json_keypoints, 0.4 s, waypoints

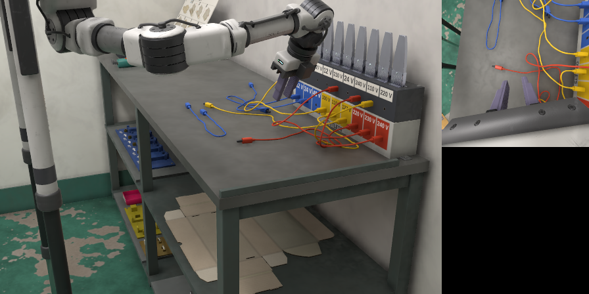R 701 -241 136, -10 41 -91, 97 24 1, 28. Base. Camera 22 -1338 489, 39 85 -36, 91 -42 -1
{"arm": {"points": [712.4, -290.9, 245.1, 677.8, -247.2, 136.2, 724.1, -235.6, 136.6]}, "base": [0.0, 0.0, 0.000]}

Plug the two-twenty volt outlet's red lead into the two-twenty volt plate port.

{"arm": {"points": [695.5, -246.5, 217.8, 642.2, -230.1, 108.9, 674.2, -194.7, 109.1]}, "base": [-0.1, 0.0, 0.000]}
